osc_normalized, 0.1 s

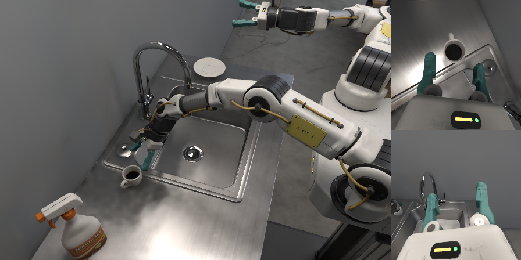R 463 -283 423, 100 -3 -7, 0 -95 30, 72. L 658 128 113, 39 46 -80, 75 -66 -1, 72. Camera 309 633 903, 21 -63 -75, -95 -31 0

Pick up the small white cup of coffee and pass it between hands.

[0.000, 0.000, 0.000, 0.000, 0.000, 0.000, -1.00, 0.000, 0.000, 0.000, 0.000, 0.000, 0.000, -1.00]
